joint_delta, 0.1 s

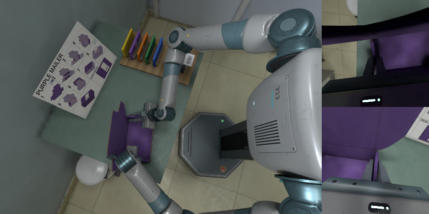R joints 48 24 -97 102 -1 -78 -83, 603 -67 30, 72 -1 -69, -1 -100 0, 18. L joints 33 23 -49 93 39 -99 46, 563 154 28, 0 0 -100, 0 -100 0, 8. Torso joints 889. Base. Camera 423 118 1055, 2 -24 -97, -100 -7 -1

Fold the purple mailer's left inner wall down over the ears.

R501509501547502463498506 L500498499495500502499492
